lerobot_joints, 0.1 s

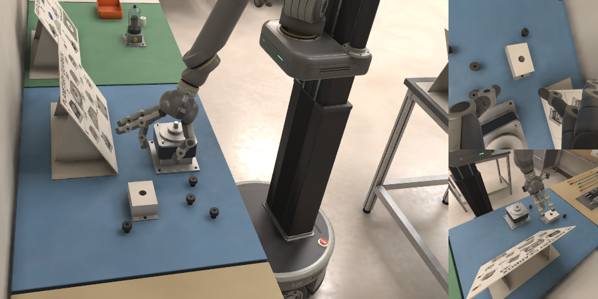R joints -39 41 -18 121 -38 -15 99, 587 228 141, 44 18 -88, 84 -43 33, 74, tips 0 -57 176, 30 121 161, 0 40 178, -30 124 157. Torso joints 884. Base. Camera 960 1364 1044, -37 -72 -59, -92 37 12
{"j1.pos": -39.1, "j2.pos": 41.0, "j3.pos": -17.7, "j4.pos": 121.5, "j5.pos": -38.3, "j6.pos": -15.3, "j7.pos": 99.2, "grip.pos": 49, "thumb_x.pos": 0.0, "thumb_y.pos": -57.1, "thumb_z.pos": 176.2, "index_x.pos": 30.3, "index_y.pos": 120.7, "index_z.pos": 160.5, "middle_x.pos": 0.0, "middle_y.pos": 40.4, "middle_z.pos": 178.3, "ring_x.pos": -30.3, "ring_y.pos": 124.3, "ring_z.pos": 157.2, "t1.pos": 884.2, "forward.pos": 0.0, "left.pos": 0.0, "turn_left.pos": 0.0}

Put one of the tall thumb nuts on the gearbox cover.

{"j1.pos": -35.3, "j2.pos": 45.7, "j3.pos": -11.2, "j4.pos": 111.8, "j5.pos": -45.0, "j6.pos": -9.8, "j7.pos": 96.4, "grip.pos": 37, "thumb_x.pos": 0.0, "thumb_y.pos": -48.1, "thumb_z.pos": 176.2, "index_x.pos": 30.3, "index_y.pos": 124.2, "index_z.pos": 157.3, "middle_x.pos": 0.0, "middle_y.pos": 28.4, "middle_z.pos": 178.2, "ring_x.pos": -30.3, "ring_y.pos": 124.3, "ring_z.pos": 157.1, "t1.pos": 884.2, "forward.pos": -0.1, "left.pos": 0.0, "turn_left.pos": 0.0}
